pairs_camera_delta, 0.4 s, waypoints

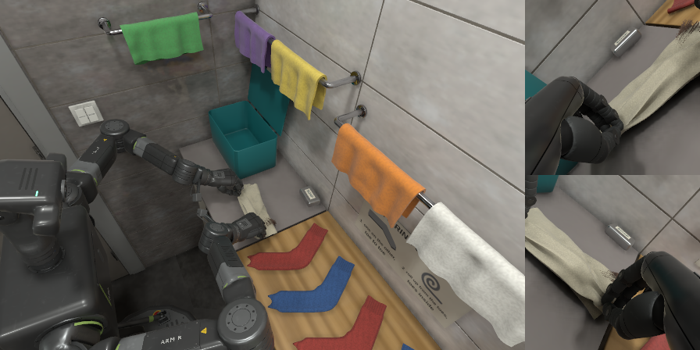R -34 188 1022, 17 46 87, 74 -64 19, 0, tips 15 46 121, 21 57 125, 4 55 124, -13 51 121, -27 53 109. L -104 72 1137, 28 56 78, -93 37 7, 0, tips 15 -49 120, 20 -56 125, 5 -52 123, -12 -51 122, -28 -53 109. Base. Camera 1755, 0 -69 -73

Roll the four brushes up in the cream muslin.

R: position x=-1 y=+5 z=+4 rotation rx=-1.1 ry=-0.7 rz=+0.7 thumb thumb_x=+2 thumb_y=+10 thumb_z=-4 index index_x=-1 index_y=-10 index_z=-4 middle middle_x=+1 middle_y=-2 middle_z=-1 ring ring_x=+0 ring_y=+0 ring_z=+0 little little_x=+0 little_y=+0 little_z=+0 | L: position x=-2 y=+6 z=+5 rotation rx=-0.1 ry=-1.1 rz=+1.0 thumb thumb_x=+2 thumb_y=-7 thumb_z=-3 index index_x=-1 index_y=+10 index_z=-4 middle middle_x=+0 middle_y=+2 middle_z=-1 ring ring_x=+0 ring_y=+0 ring_z=+0 little little_x=+0 little_y=+0 little_z=+0
